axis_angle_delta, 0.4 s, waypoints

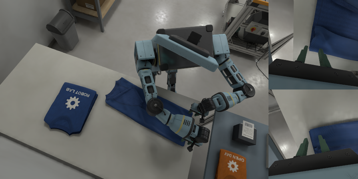R 606 -27 51, 4 -14 -99, -54 -83 10, 36. L 421 82 50, -5 -8 -100, -53 -84 10, 37. Base. Camera 679 -436 1159, -41 10 -91, 15 99 4

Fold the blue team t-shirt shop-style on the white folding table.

right position: -0.4 0.0 -3.2; rotation: 0.84 0.13 -0.53 0.4
left position: -0.2 -0.1 -3.1; rotation: 0.59 0.22 0.77 0.4
base: 0.0 0.0 0.0
